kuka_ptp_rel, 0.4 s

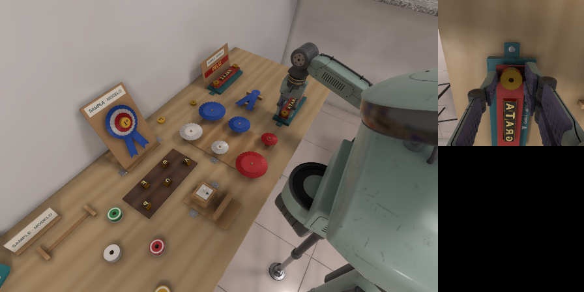R joints 120 101 -78 105 104 -99 78, 421 -431 915, 0 0 -100, 100 0 0, 35. Torso joints 600. Base. Camera 293 351 1586, 30 -55 -78, -85 -52 4

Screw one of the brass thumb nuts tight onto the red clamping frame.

PTP_REL {A1 -0.26, A2 -0.88, A3 0.48, A4 -0.01, A5 -0.69, A6 -0.72, A7 -47.12}
